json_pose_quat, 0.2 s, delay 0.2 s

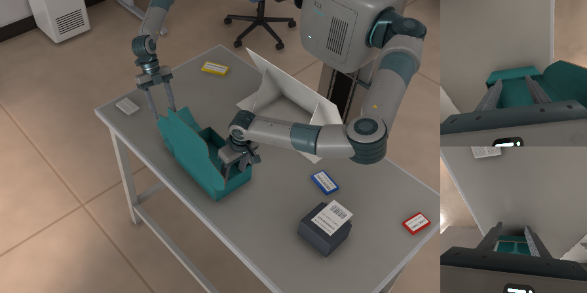R 604 -322 73, 8 46 -89, -99 16 0, 64. L 612 74 90, -1 -14 -99, 100 -4 0, 66. Base. Camera 1270 760 1285, -44 -50 -75, -76 65 1
{"right": {"position": [0.604, -0.322, 0.073], "rotation": [0.182, -0.629, 0.740, 0.153], "gripper": 0.064}, "left": {"position": [0.612, 0.074, 0.090], "rotation": [0.049, 0.720, 0.691, -0.051], "gripper": 0.066}, "base": [0.000, 0.000, 0.000]}

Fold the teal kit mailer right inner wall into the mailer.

{"right": {"position": [0.610, -0.285, 0.075], "rotation": [0.189, -0.602, 0.761, 0.150]}, "left": {"position": [0.612, 0.076, 0.072], "rotation": [0.046, 0.721, 0.689, -0.050], "gripper": 0.064}, "base": [0.000, 0.000, -0.001]}
